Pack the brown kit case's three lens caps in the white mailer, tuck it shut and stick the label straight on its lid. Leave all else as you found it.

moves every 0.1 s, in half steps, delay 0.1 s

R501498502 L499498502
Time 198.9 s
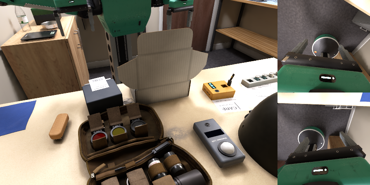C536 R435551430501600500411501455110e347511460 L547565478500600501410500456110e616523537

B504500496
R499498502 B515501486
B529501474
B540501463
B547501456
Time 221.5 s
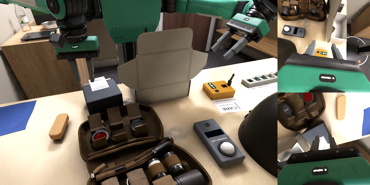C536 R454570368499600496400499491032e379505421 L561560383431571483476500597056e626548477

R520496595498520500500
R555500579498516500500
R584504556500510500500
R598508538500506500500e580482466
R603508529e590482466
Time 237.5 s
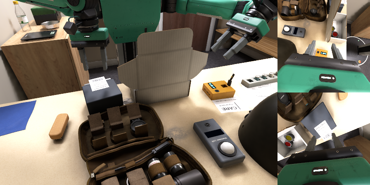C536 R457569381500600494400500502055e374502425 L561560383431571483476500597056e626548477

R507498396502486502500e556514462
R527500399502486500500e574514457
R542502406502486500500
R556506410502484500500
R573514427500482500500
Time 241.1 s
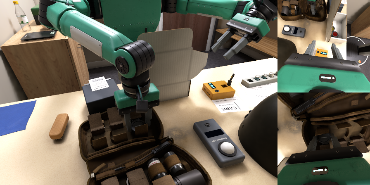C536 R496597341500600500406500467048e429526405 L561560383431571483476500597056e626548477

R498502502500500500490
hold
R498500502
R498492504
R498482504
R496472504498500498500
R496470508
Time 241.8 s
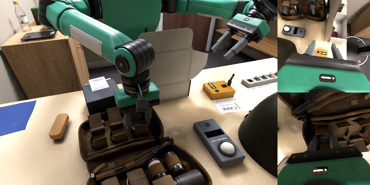C536 R496596341500600500406500467047e428525405 L561560383431571483476500597056e626548477

R493464512
R491454512
R490430510
R482412507502500500500
R452420508502496500500
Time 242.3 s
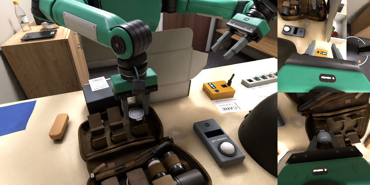C536 R494585343500600499406500467047e425519406 L561560383431571483476500597056e626548477

R418448508500492500500e429468511
R399472512498490498500e409474514
R397480517498490498500
R400484534498490500500
R410484552498490500500
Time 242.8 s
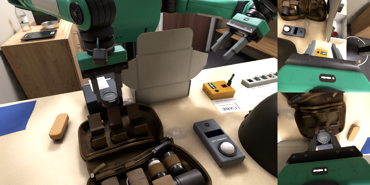C536 R474572345501600498408500460047e404510410 L561560383431571483476500597056e626548477

R427488573498490500500
R444494588500490500500
R460498598500490500500e422494539
R473500601500490498500e436492537
R497500602498490498500
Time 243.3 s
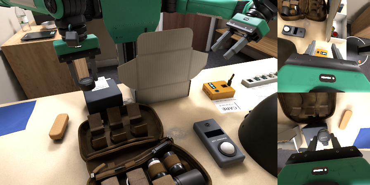C536 R456570365502600496412500452047e378507421 L561560383431571483476500597056e626548477

R524504599498492500500
R559508579500492500500
R586510554e559486471
R600512537500496500500e580484464
R605510529e588488462
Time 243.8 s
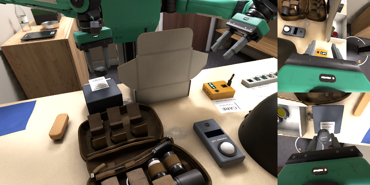C536 R465571387503600495416500446047e376505422 L561560383431571483476500597056e626548477

R603510527500498498500e592494464
R603510525500498498500e594496468
R603510525498498498500e595498474
R595510522498498498500e589500480
R559506515e559504487
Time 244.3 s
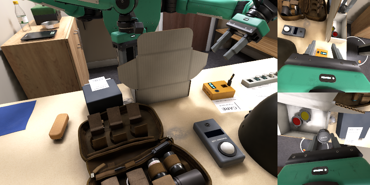C536 R493575393503600495417500444047e401502414 L561560383431571483476500597056e626548477

R518500505
hold
hold
hold
hold
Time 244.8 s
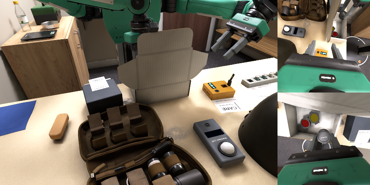C536 R501576395504600494417500444047e408502412 L561560383431571483476500597056e626548477

R498530502
R500564504
R500578504500498500500
R500574500
R502560490e519530489
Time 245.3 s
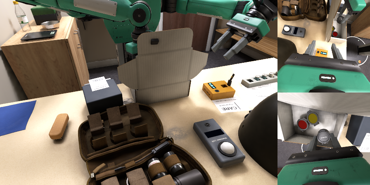C536 R501587395504600494418500443047e409507410 L561560383431571483476500597056e626548477

R505544480
R503522484
hold
R498498500
hold
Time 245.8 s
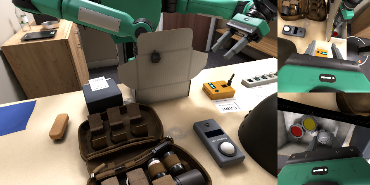C536 R502597392504600494418500443047e412512408 L561560383431571483476500597056e626548477

R500498502500500500510
hold
R498496502
hold
R498490500
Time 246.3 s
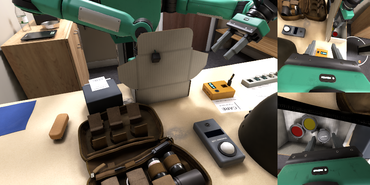C536 R502597392504600494418500443057e412512408 L561560383431571483476500597056e626548477

R498452502
R498410502500502500500
R492392502502508500500
R484398499504516498500e481456519
R474418497508530496500
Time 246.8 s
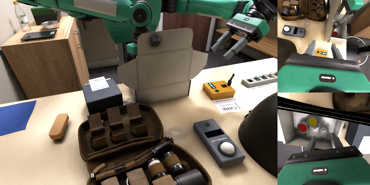C536 R502581392504600495417500445057e409506411 L561560383431571483476500597056e626548477

R466438496510540496500
R460458494512544497500
R458468494512548495500
R458474492512550495500
R458476494512548495500e463494512
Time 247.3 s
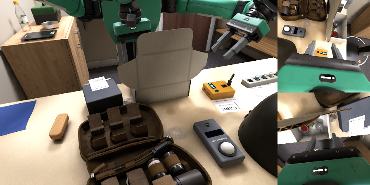C536 R493566390507600502403507478057e399500415 L561560383431571483476500597056e626548477

R460476494514548495500e463492514
R460476492512548495500
R460476490512548497500
R462478490512548497500
R468480489512548495500
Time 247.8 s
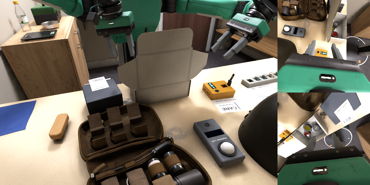C536 R483560388514599509404512525057e388498419 L561560383431571483476500597056e626548477

R473482483512548495500e475500511
R477484479512548495500e484498509
R483486475514548495500e490500506
R489490467512550495500
R500496460512548495500
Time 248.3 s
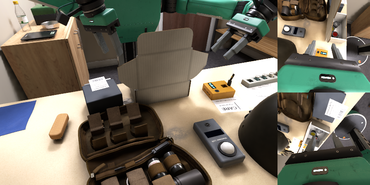C536 R476555382524596513425510566057e382498423 L561560383431571483476500597056e626548477

R510502450512548495500
R521506443512548497500
R527510439512548497500e543504478
R529510441510546494500
R518504465506528496500
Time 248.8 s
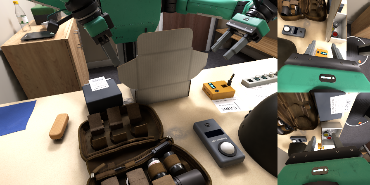C536 R479556368533594511463502593057e387499420 L561560383431571483476500597056e626548477

R504500490
hold
R498498502498500500500
B499500500
B493500500
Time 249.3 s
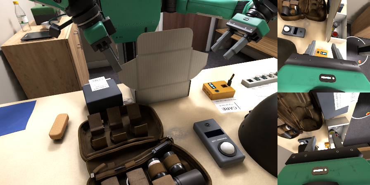C536 R482557363536593510475500597057e390500418 L561560383431571483476500597056e626548477

B486500500
B483500500
hold
hold
hold
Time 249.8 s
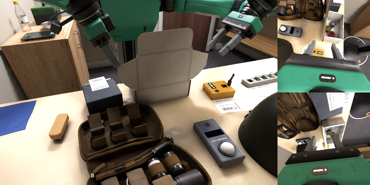C536 R480556370536593509475500597057e388500424 L560559390431571483476501597056e625548483

hold
hold
hold
hold
hold
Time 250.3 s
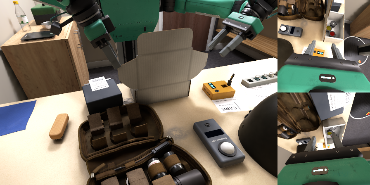C536 R480557368536593509475500597057e388500423 L560560389431571483476500597056e625548482

R510532502500502500500 L472526493
R520562507 L446550488
R522570507500502500500 L439558485
R520556507 L452546490
R512530507 L472524499
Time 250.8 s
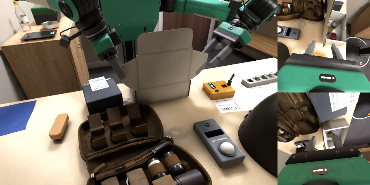C536 R484568369536593509476500597057e390504421 L552569386431571483476500597056e622552479

L492506502
hold
hold
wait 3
L500498504
hold
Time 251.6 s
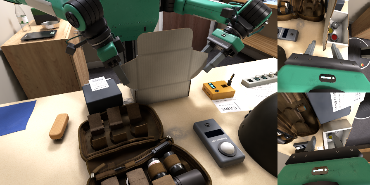C536 R485572369536593509476500597057e391505420 L548572385431571483476500597056e621554478

hold
hold
R500498502500500500460 L500498502500500500460
R500498502500500500460 L500498502500500500460
R500498502500502500460 L500498502500500500460
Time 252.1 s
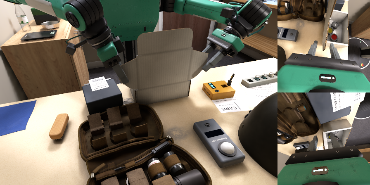C536 R485572369536593509476500597033e391505420 L548572386431571483476500597033e621554478

R498498504500504500477 L500498502500498500477
R498498506500512498500 L498496506500488500500
R498498510500522498500e494484508 L496496510500476500500e517492521
R497498514498534500500 L495498514500466500500
R499498518498542500500 L493498516500458500500
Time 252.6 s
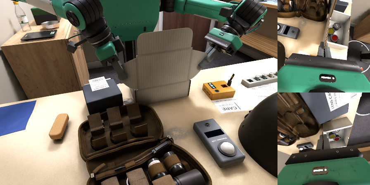C536 R485572371537593505488500599002e390503421 L548572387434571475464500593002e623553481

R501498520500548500500 L491498516500452498500
R501498518500550500500 L489498516500450498500
R503498518500552500500e505470514 L487500515500448498500
R505498518500552500500e504486506 L487500513500450498500
R507498518500552500500e508488502 L485498511502450498500
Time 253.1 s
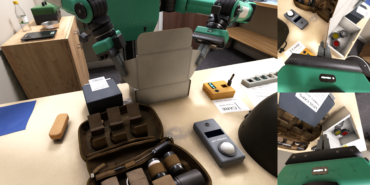C536 R486572375536593488533500594002e388494426 L546572391452570448427500568002e629550490

R507498516500552500500e514486501 L483498511502448500500
R509498516500550502500e522484501 L481500511502450500500
R511498515498550502500e526490497 L482500507502450500500
R513498515496552500500e530490495 L480500507500448500500
R513500515494550498500e536482498 L478500507498450498500
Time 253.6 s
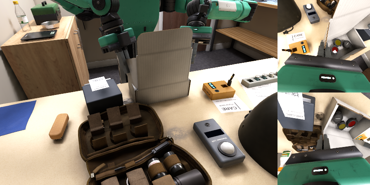C536 R488571379526593473573500568002e391490427 L541572393481570431404500526002e627548485

R513500515492548498500e536488496 L480500507494452500500
R513502515490546496500e536492494 L480502507492454500500
R513504513486546493500e544486498 L480506505490456500500
R513506513482544493500e550482500 L478506505484456499500
R513508515476540489500e538502492 L480510509478460499500
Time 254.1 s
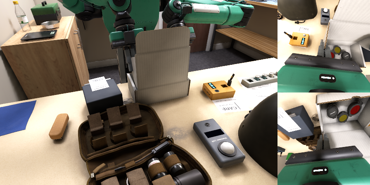C536 R492572383513589457596500529002e400486427 L537573394514563424402500482002e615549471

R509512516470532489500e529512485 L481514511472468499500
R503516514462516488500 L487518513466484494500
R499518514458502492500 L493520516462500490500
R495520514460492496500e505538476 L497522518465510486500
R495518512462490498500e497554470 L499520516469512487500
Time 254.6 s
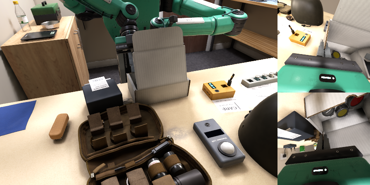C536 R493577386513571430599495513002e407486425 L534577397530537412406495466002e607556464

R496512506476492499500e501536482 L498514508480508489500
hold
hold
hold
R500498504500500502540
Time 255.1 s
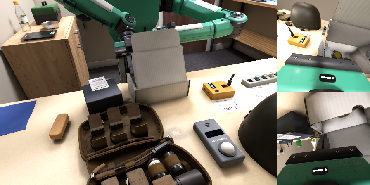C536 R492579387517560422598495518002e406493422 L534579398528524407405496470002e609559467

R500492510500500502540
R492468540498500502535
R487444569500496504500e487458525
R489432572503484512500e476440541
R496434556507470522500e468438549
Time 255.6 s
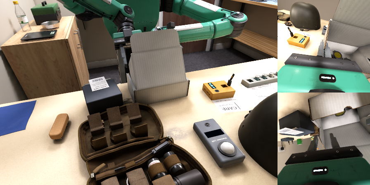C536 R490571397518561423598498521042e404488425 L534579398528524407404497471002e609559467

R502438542509462528500e462444550 L500500502
R504440536511458533500e462450552
R505442532511458533500e466458551
R505442530509458532500e470464545
R507446524509456532500e476472535
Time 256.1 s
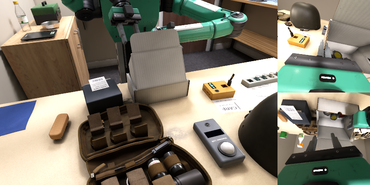C536 R491555408525572436581520555049e395473439 L534579398528524407404497471002e609559467

R509450516511456533500
R516454505511456533500
R520460491511456533500
R527466475511456533500
R532470463511456533500
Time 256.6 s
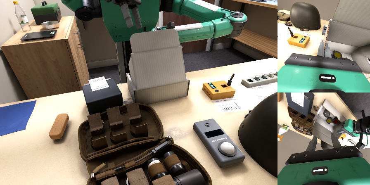C536 R495542408525585453545532583049e392469444 L534579398528524407404497471002e609559467

R536474454509456532500
R538476450509456532500
R538476448509458530500
R536478448509458530500
R532494453507460528500
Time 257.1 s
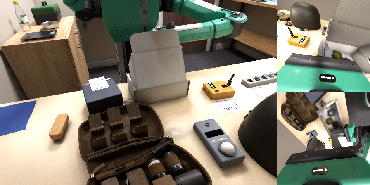C536 R505536395514594470499531595049e405474435 L534579398528524407404497471002e609559467

R526516465505468522500
R515540483503482512500e537520482
R502556500500494504500
R495548518
R491534528
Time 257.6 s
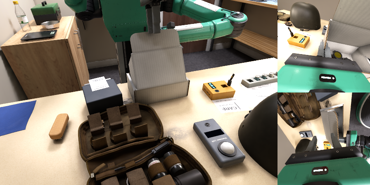C536 R510545389506597475477525594049e417479429 L534579398528524407404497471002e609559467

R491528532498500500500
R493536530496500500500
R495544522494500498500 L500500502502500502500
R495548514492500498500
R498548502490500498500
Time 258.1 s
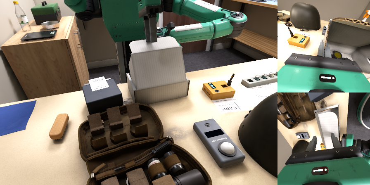C536 R508554396507596472477529593050e414480428 L534579398528523407404497471002e609559467

R500546494490500498500e510508494
R502536490
R503528488
R503520488
R500512492
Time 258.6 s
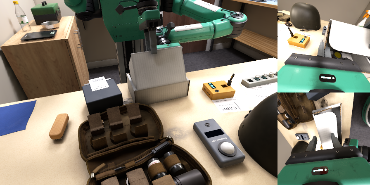C536 R508563394509594467477534591049e415482427 L534579398528523407404497471002e609559467

R498502500504500502500
R498494508510500502500
R498486510514502503500
R496484510512502503500
R498488506508500502500
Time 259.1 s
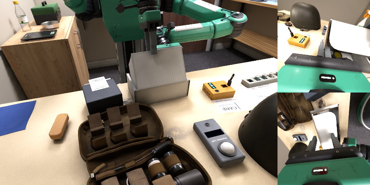C536 R508562395507596475477526594050e416484426 L534579398528524407404497471002e609559467

hold
hold
hold
L498500504500500502540
L498498508502500502540
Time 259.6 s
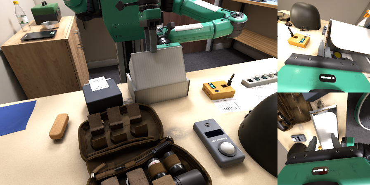C536 R508561396506597477477524594050e416484426 L534579398528524407404497471005e609559467

L491490530512504503531e508488502
L486484553524508503500e506478502
L483482565528508503500e508482502
L491486564530508505500e510486508
L522488545535506516500e542482538
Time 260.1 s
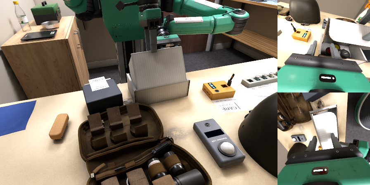C536 R508561395506597477477524594049e416484426 L531576410522540411403499475047e610556467

L557490527539506526500e575480577
L575490519541506530500e582476598
L577488515543506532500e576474601
L568488499545506530500e558472583
L559490481545508528500
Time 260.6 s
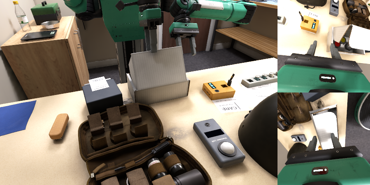C536 R508561396506597477477524594049e416484426 L547574416504573432404484478047e627550486

L542490450545510526500
L531492425543512524500
L524492411543512520500
L524492411543512518500
L522492411541512518500
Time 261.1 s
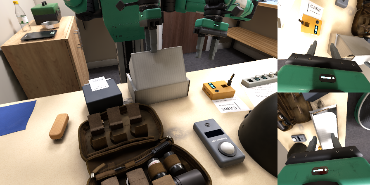C536 R508561395506597477477524594050e416484426 L558572398481592467406473478047e627546486

L516496413541514520500
L490506417539512518500
L459518428535512516500
L428534449526508509500e403500422
L409544470516506505500e418508442
